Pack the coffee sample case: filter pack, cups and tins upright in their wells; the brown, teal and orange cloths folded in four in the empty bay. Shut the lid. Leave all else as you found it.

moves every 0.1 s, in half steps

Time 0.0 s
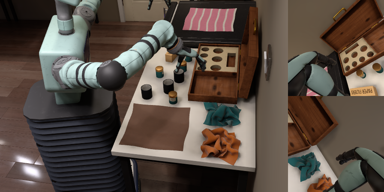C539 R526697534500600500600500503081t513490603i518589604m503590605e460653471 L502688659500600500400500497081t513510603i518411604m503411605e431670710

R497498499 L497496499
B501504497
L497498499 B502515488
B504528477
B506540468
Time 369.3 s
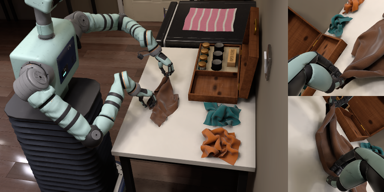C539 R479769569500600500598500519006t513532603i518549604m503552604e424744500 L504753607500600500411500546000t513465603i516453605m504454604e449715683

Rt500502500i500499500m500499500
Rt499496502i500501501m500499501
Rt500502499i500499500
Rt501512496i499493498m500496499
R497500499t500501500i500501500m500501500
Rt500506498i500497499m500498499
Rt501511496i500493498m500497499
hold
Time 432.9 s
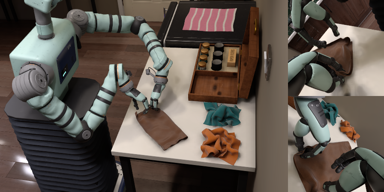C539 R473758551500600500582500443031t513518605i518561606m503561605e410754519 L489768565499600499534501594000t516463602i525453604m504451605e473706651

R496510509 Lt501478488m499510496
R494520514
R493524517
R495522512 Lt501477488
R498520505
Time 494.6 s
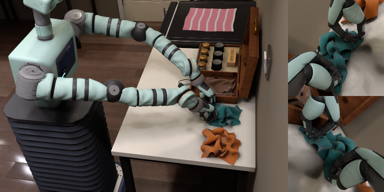C539 R545769535505600501598495520002t513533603i518547605m504549605e450705521 L548769561500600500416500554000t511458600i517456604m503457603e477700622

L498488501t503492496i500510496m500502499
Rt500497501 L497486499498498501500t501507502i500499500m500495501
L497488499t501513504i500494501m500493502
L497492499500496500500t501513504i500494501m500492502
Lt501511502i500493501m500493501
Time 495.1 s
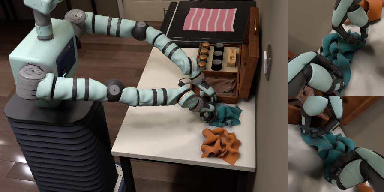C539 R545769536505600501598495520003t513532603i518547605m504549605e450705521 L548767562500600500415500552004t513468604i518452605m503451605e478698622

L495496498499496498500t500507501
L495494498499496498500t500506500i500495500m500495500
L497494499500496500500
L497496499500496500500t500505500i500495500m500495500
L497496499499496498500
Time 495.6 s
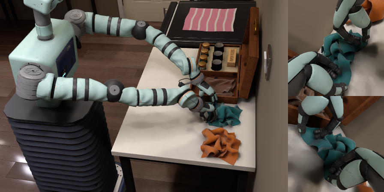C539 R545769536505600501598495520003t513532603i518547605m504549605e450705521 L548766561500600499413501549021t513477604i518443605m503443605e478698622

L497496499499496498500t500506500i500495500m500495500
L496498500502496499500t500504500
L496502500501496497500t500504500i500496500m500497500
L495504498498498496500i500498500m500498500
L496506500498500496500
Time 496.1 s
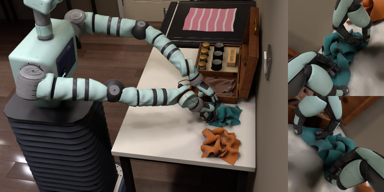C539 R545769536505600501598495520003t513532603i518547605m504549605e450705521 L548767561502600499411503546031t512482604i518438605m503439605e478697622

L496506500498500496500
L497504499
L498502501
hold
hold
L497502499499500498500t500499500
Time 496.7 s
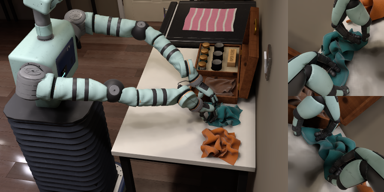C539 R545769536505600501598495520002t513533603i518547605m504549605e450705521 L548768561504600498411504546032t513483604i518438605m503438605e478698623

L499504498498500496500t500494500i500504500m500502500
L499504498497500495500t501484497i499510498m500505499
R493500499 Lt502480496i499511498m500506499
L502504499498500496500t503472490i499516495m500509497
L504502498497500495500t503477490i500515495m501510497
